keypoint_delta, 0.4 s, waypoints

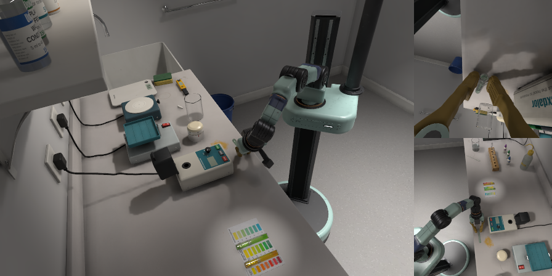R 58 683 725, -20 82 54, -94 0 -34, 16. Camera 704, -7 64 76, 99 11 0

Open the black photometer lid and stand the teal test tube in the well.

R472396526502537418513530434
